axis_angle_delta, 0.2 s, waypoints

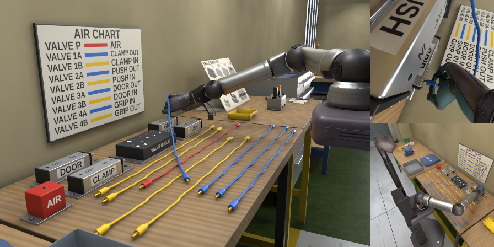R 781 -173 68, 81 -38 -44, 42 91 -1, 2, tips 17 34 106, 18 57 108, 7 45 63, -10 42 56, -22 41 51. Base. Camera 47 1049 366, 46 -86 -24, -89 -47 -2

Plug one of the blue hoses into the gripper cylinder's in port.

position: 0.0 0.0 0.2; rotation: -0.44 -0.62 0.65 0.1; gripper: 0.0; thumb: 0.3 1.5 -0.9; index: 0.4 -1.6 -1.0; middle: 0.0 0.0 0.0; ring: 0.0 0.0 0.0; little: 0.1 0.0 0.1
base: 0.0 0.0 0.0
